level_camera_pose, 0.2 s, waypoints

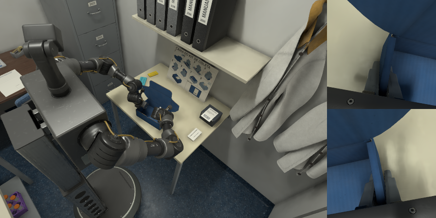R 87 1116 815, 35 85 39, 81 -6 -59, 13. L -84 1112 940, 28 88 39, 81 0 -58, 9. Base. Camera 1138, 4 77 64, 100 -5 0
R522779454535585539581494441013 L479778485528588539581500442009 B500500500

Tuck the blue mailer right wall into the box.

R522783454537584540580493441011 L479779485531585542580501440007
